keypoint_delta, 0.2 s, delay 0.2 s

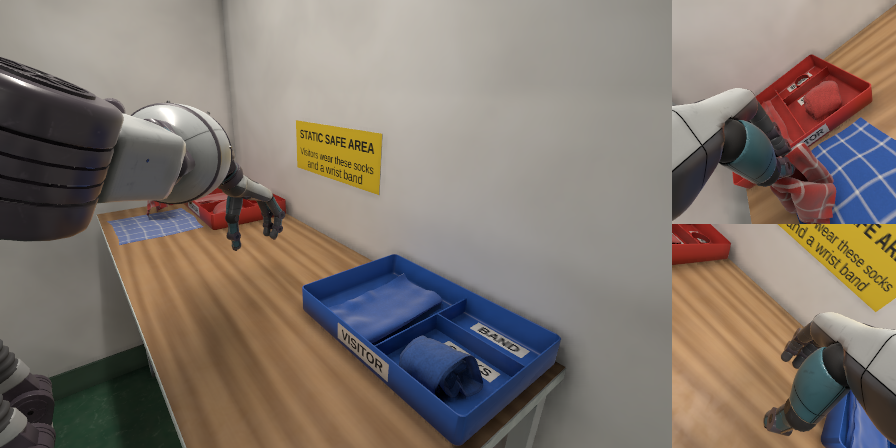R -197 347 816, -1 100 -1, 63 1 78, 79, tips 22 8 153, 30 107 154, 5 107 155. L -626 311 1297, 2 100 0, -87 1 -49, 0, tips 20 -46 154, 29 -62 155, 5 -59 153. Base. Camera 477, 0 36 93, 100 -1 0

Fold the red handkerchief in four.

R500501500497499496503499503t500500500i500500500m500500500 L501500499495501499503501503t505466486i500522490m501508496 B500500500
